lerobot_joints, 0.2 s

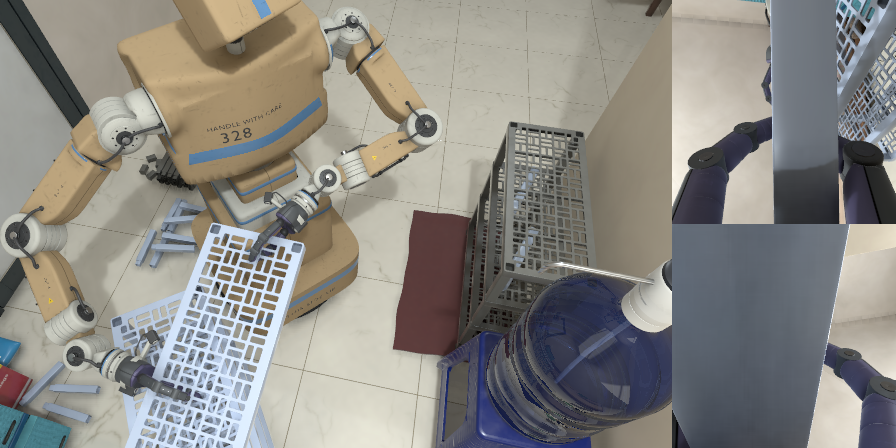R joints 17 63 -29 79 3 38 71, 535 -408 678, 81 59 -4, 16 -15 98, 42, tips 0 -30 146, 0 29 147. L joints 70 15 -94 110 3 -25 67, 369 -165 743, 28 -94 -18, -16 14 -98, 0, tips 0 6 144, 0 -8 145. Torso joints 233. Camera 872 -267 1588, -47 29 -83, 54 84 -1
{"right_j1.pos": 17.2, "right_j2.pos": 63.0, "right_j3.pos": -29.3, "right_j4.pos": 79.4, "right_j5.pos": 2.8, "right_j6.pos": 37.9, "right_j7.pos": 71.1, "right_grip.pos": 34, "right_thumb_x.pos": 0.0, "right_thumb_y.pos": -29.6, "right_thumb_z.pos": 146.1, "right_index_x.pos": 0.0, "right_index_y.pos": 29.3, "right_index_z.pos": 146.6, "left_j1.pos": 70.4, "left_j2.pos": 14.8, "left_j3.pos": -94.1, "left_j4.pos": 110.4, "left_j5.pos": 3.3, "left_j6.pos": -25.0, "left_j7.pos": 67.3, "left_grip.pos": 0, "left_thumb_x.pos": 0.0, "left_thumb_y.pos": 6.0, "left_thumb_z.pos": 144.0, "left_index_x.pos": 0.0, "left_index_y.pos": -8.4, "left_index_z.pos": 145.0, "t1.pos": 232.7}

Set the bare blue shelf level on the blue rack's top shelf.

{"right_j1.pos": 15.9, "right_j2.pos": 63.6, "right_j3.pos": -28.6, "right_j4.pos": 79.8, "right_j5.pos": 3.5, "right_j6.pos": 38.4, "right_j7.pos": 71.6, "right_grip.pos": 34, "right_thumb_x.pos": 0.0, "right_thumb_y.pos": -29.6, "right_thumb_z.pos": 146.2, "right_index_x.pos": 0.0, "right_index_y.pos": 29.9, "right_index_z.pos": 146.5, "left_j1.pos": 70.4, "left_j2.pos": 14.8, "left_j3.pos": -94.1, "left_j4.pos": 110.4, "left_j5.pos": 3.4, "left_j6.pos": -24.9, "left_j7.pos": 67.3, "left_grip.pos": 0, "left_thumb_x.pos": 0.0, "left_thumb_y.pos": -17.9, "left_thumb_z.pos": 129.4, "left_index_x.pos": 0.0, "left_index_y.pos": 34.2, "left_index_z.pos": 109.3, "t1.pos": 232.7}
